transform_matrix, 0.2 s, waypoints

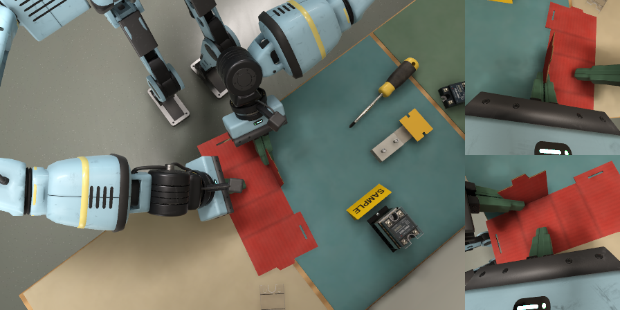R 523 -159 18, 21 55 -81, 93 -36 0, 0. L 512 -77 17, 65 -13 -75, -20 -98 1, 1. Base. Camera 611 -236 894, -16 12 -98, 60 80 0
right matrix: 0.286 0.934 0.212 0.523 0.757 -0.356 0.548 -0.159 0.588 0.004 -0.809 0.018; gripper: 0.000
left matrix: 0.737 -0.196 0.647 0.512 -0.143 -0.981 -0.134 -0.077 0.660 0.007 -0.751 0.017; gripper: 0.001
base: 0.000 0.000 0.000

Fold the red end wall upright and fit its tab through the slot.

right matrix: 0.282 0.925 0.256 0.528 0.681 -0.381 0.626 -0.200 0.676 -0.002 -0.737 0.041
left matrix: 0.693 -0.191 0.695 0.512 -0.132 -0.982 -0.138 -0.076 0.709 0.004 -0.705 0.021; gripper: 0.000
